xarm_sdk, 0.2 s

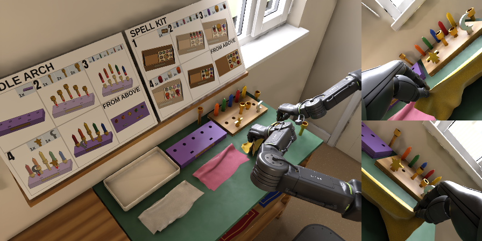R 554 -82 91, 18 0 -98, 98 0 18, 0, tips 11 37 104, 19 41 105, 2 42 106, -10 39 102, -24 39 92. L 556 99 91, 18 0 -98, -98 1 -18, 0, tips 12 -35 105, 19 -43 106, 3 -39 106, -11 -38 102, -23 -40 92. Base. Camera 120 905 1091, 53 -45 -72, -65 -76 0
right.set_servo_cartesian([554.4, -81.9, 90.6, 169.9, 0.0, 89.9])
right.set_gripper_position(0)
right.move_thumb(10.8, 36.5, 104.0)
right.move_index(18.6, 40.8, 105.1)
right.move_middle(2.2, 42.4, 106.4)
right.move_ring(-10.3, 38.6, 101.7)
right.move_little(-23.6, 39.4, 92.2)
left.set_servo_cartesian([555.7, 98.8, 91.4, -169.6, -0.1, -90.3])
left.set_gripper_position(0)
left.move_thumb(12.5, -35.2, 104.9)
left.move_index(18.5, -43.2, 105.9)
left.move_middle(3.3, -39.4, 106.2)
left.move_ring(-10.7, -37.9, 101.8)
left.move_little(-23.1, -39.5, 91.5)
base.move(0.0, 0.0, 0.0)

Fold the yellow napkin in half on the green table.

right.set_servo_cartesian([542.0, -82.2, 75.9, 169.9, 0.0, 89.9])
right.move_thumb(18.9, 75.8, 76.2)
right.move_index(13.9, 16.7, 90.0)
right.move_middle(5.1, 27.3, 97.6)
right.move_ring(-10.3, 39.3, 101.7)
right.move_little(-23.5, 39.4, 92.2)
left.set_servo_cartesian([542.5, 99.2, 75.7, -169.7, -0.1, -90.4])
left.move_thumb(19.4, -76.6, 75.1)
left.move_index(14.5, -16.4, 90.6)
left.move_middle(5.1, -26.6, 97.1)
left.move_ring(-10.7, -37.7, 101.7)
left.move_little(-22.7, -39.9, 91.2)
base.move(0.0, -0.1, 0.0)
